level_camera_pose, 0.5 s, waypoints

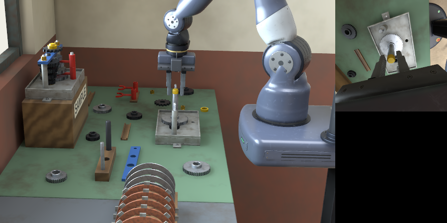R 35 543 1583, -1 100 1, 100 1 -3, 28. Camera 669, 1 36 93, 100 -2 0
R509636646499600501600501497028

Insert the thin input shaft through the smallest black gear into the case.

R500624635500600501600500497031
